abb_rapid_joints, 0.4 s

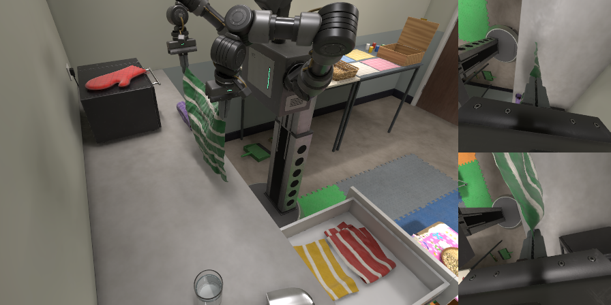R joints 132 17 -97 101 -76 41 90, 459 -72 1292, 0 17 -99, 100 -1 0, 2. L joints 153 39 -135 105 -70 49 59, 462 321 1292, 0 -18 -98, 100 0 0, 2. Torso joints 806. Camera 772 1011 1739, -34 -70 -63, -90 43 0
T_ROB_R: MoveAbsJ [132.4,17.4,-97.2,101.1,-75.6,41.3,90.5], vmax, fine, tool0;
T_ROB_R: g_MoveTo 1.9;
T_ROB_L: MoveAbsJ [153.0,39.3,-135.1,105.2,-69.8,49.3,58.6], vmax, fine, tool0;
T_ROB_L: g_MoveTo 1.8;
Set_torso [806.4];

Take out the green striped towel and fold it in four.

T_ROB_R: MoveAbsJ [132.4,17.4,-97.2,101.1,-75.6,41.3,90.4], vmax, fine, tool0;
T_ROB_R: g_MoveTo 0.0;
T_ROB_L: MoveAbsJ [153.0,39.3,-135.1,105.2,-69.8,49.3,58.5], vmax, fine, tool0;
T_ROB_L: g_MoveTo 0.0;
